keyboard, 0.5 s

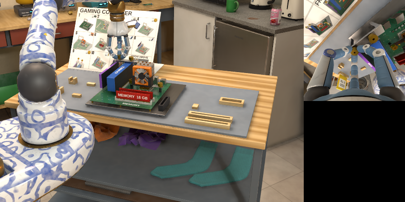R -147 512 1546, -1 100 0, 0 0 -100, 14, tips 0 -14 146, 14 8 146, -13 7 146. Base. Camera 638, -1 43 90, 100 2 0

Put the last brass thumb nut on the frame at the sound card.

> d1 e2 z6 thumb 0 -13 5 index 14 9 7 middle -14 10 7
